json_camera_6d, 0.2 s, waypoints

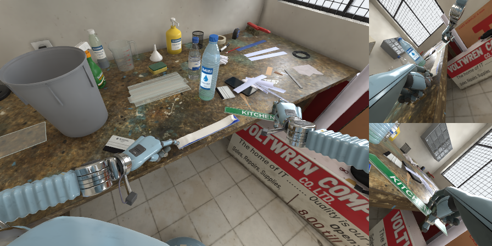R 408 -19 713, 20 49 85, 25 -87 44, 52, tips 16 55 128, 26 124 128, 7 124 127, -9 64 72, -21 61 63. L -86 121 587, 9 55 83, -59 70 -40, 0, tips 34 -119 86, 32 -167 127, 6 -62 69, -10 -58 63, -22 -58 57. Head 17 49. Camera 1435, 0 -66 -75
{"right": {"position": [0.408, -0.019, 0.713], "rotation": [-0.949, -0.122, 0.291, 0.245, -0.866, 0.436], "gripper": 0.052, "thumb": [0.016, 0.055, 0.128], "index": [0.026, 0.124, 0.128], "middle": [0.007, 0.124, 0.127], "ring": [-0.009, 0.064, 0.072], "little": [-0.021, 0.061, 0.063]}, "left": {"position": [-0.086, 0.121, 0.587], "rotation": [0.800, 0.457, -0.389, -0.593, 0.700, -0.398], "gripper": 0.000, "thumb": [0.034, -0.119, 0.086], "index": [0.032, -0.167, 0.127], "middle": [0.006, -0.062, 0.069], "ring": [-0.010, -0.058, 0.063], "little": [-0.022, -0.058, 0.057]}, "head": [0.299, 0.849]}

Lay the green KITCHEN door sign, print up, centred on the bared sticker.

{"right": {"position": [0.408, -0.017, 0.714], "rotation": [-0.949, -0.122, 0.291, 0.245, -0.865, 0.437], "gripper": 0.052, "thumb": [0.016, 0.054, 0.127], "index": [0.026, 0.124, 0.128], "middle": [0.007, 0.124, 0.127], "ring": [-0.009, 0.064, 0.072], "little": [-0.020, 0.061, 0.063]}, "left": {"position": [-0.086, 0.122, 0.587], "rotation": [0.800, 0.457, -0.389, -0.593, 0.699, -0.400], "gripper": 0.000, "thumb": [0.034, -0.119, 0.086], "index": [0.031, -0.166, 0.127], "middle": [0.006, -0.062, 0.069], "ring": [-0.010, -0.058, 0.063], "little": [-0.021, -0.058, 0.057]}, "head": [0.301, 0.848]}
